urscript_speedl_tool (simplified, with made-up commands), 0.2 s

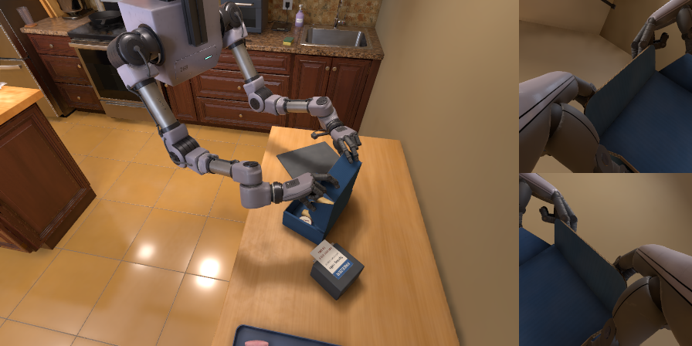R 198 629 528, 82 56 -11, 56 -78 28, 88, tips 14 -6 124, 25 97 125, 5 97 125, -11 40 66, -27 37 59. L 318 632 690, 34 56 -75, 11 77 63, 85, tips 18 3 124, 25 -97 125, 5 -97 126, -11 -40 66, -27 -38 59. Base. Camera 858, 0 71 71, 100 0 0

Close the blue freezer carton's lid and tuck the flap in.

right: speedl(in_tool([0.058, -0.017, 0.041, -0.07, -0.04, -0.03]), a=5)
right: rq_move(22)
right: set_thumb([0.000, 0.000, 0.000])
right: set_index([0.000, 0.000, 0.000])
right: set_middle([0.000, 0.000, 0.000])
right: set_ring([0.000, 0.000, 0.000])
right: set_little([0.000, 0.000, 0.000])
left: speedl(in_tool([0.060, 0.021, 0.043, 0.08, -0.03, 0.07]), a=5)
left: rq_move(38)
left: set_thumb([-0.005, 0.005, 0.003])
left: set_index([0.000, 0.000, 0.000])
left: set_middle([0.000, 0.000, 0.000])
left: set_ring([0.000, 0.000, 0.000])
left: set_little([0.000, 0.000, 0.000])
set_base([0.000, 0.000, 0.00])
